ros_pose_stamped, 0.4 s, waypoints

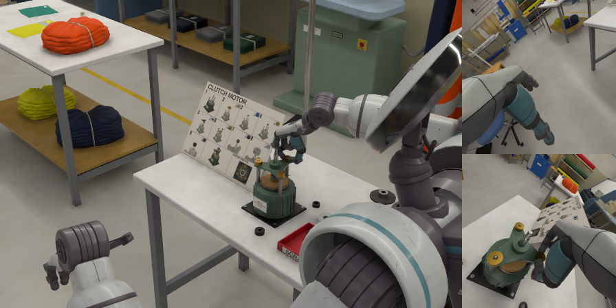R 792 -449 931, 0 0 -100, 100 -1 0, 8, tips 26 38 133, 27 76 136, 9 55 79. L 635 436 1001, 0 0 -100, -100 0 0, 119, tips 21 13 152, 30 -130 154, 6 -130 154. Base. Camera -319 856 1924, 63 -60 -49, -69 -73 0
right_pose: {position: {x: 0.7919, y: -0.4486, z: 0.9306}, orientation: {x: 0.709, y: 0.705, z: 0.000, w: 0.000}}
right_gripper: {position: 0.0076}
right_thumb: {thumb_x: 0.0256, thumb_y: 0.0376, thumb_z: 0.1330}
right_index: {index_x: 0.0266, index_y: 0.0760, index_z: 0.1356}
right_middle: {middle_x: 0.0088, middle_y: 0.0553, middle_z: 0.0791}
left_pose: {position: {x: 0.6348, y: 0.4358, z: 1.0010}, orientation: {x: 0.707, y: -0.707, z: 0.000, w: 0.000}}
left_gripper: {position: 0.1190}
left_thumb: {thumb_x: 0.0214, thumb_y: 0.0135, thumb_z: 0.1519}
left_index: {index_x: 0.0299, index_y: -0.1296, index_z: 0.1536}
left_middle: {middle_x: 0.0058, middle_y: -0.1301, middle_z: 0.1545}
base: {forward: 0.0000, left: 0.0000, turn_left: 0.000}

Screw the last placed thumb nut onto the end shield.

right_pose: {position: {x: 0.7885, y: -0.4472, z: 0.9296}, orientation: {x: 0.873, y: 0.487, z: -0.007, w: -0.001}}
right_gripper: {position: 0.0000}
right_thumb: {thumb_x: 0.0275, thumb_y: 0.0621, thumb_z: 0.1205}
right_index: {index_x: 0.0316, index_y: 0.0504, index_z: 0.1198}
right_middle: {middle_x: 0.0088, middle_y: 0.0553, middle_z: 0.0790}
left_pose: {position: {x: 0.6348, y: 0.4360, z: 1.0010}, orientation: {x: 0.707, y: -0.707, z: 0.000, w: 0.000}}
base: {forward: -0.0001, left: 0.0000, turn_left: 0.000}
